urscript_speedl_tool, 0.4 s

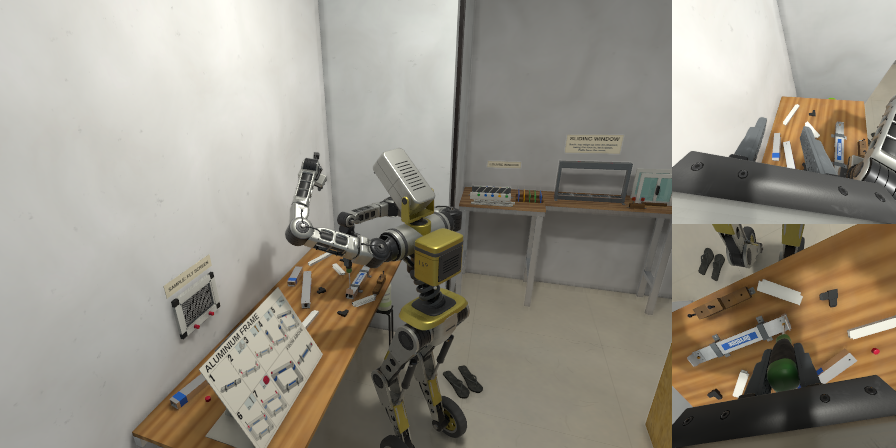R 1 870 1616, 0 100 0, -51 0 -86, 28. L -131 521 1689, -4 62 79, 88 39 -27, 48. Base. Camera 1061, -2 39 92, 100 6 0

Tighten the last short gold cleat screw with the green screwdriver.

speedl(in_tool([0.000, 0.000, 0.016, 0.01, 0.01, 0.87]), a=5) # right
rq_move(255) # right
speedl(in_tool([0.000, 0.000, 0.000, 0.00, 0.00, 0.00]), a=5) # left
rq_move(144) # left
set_base([0.000, 0.000, 0.000])
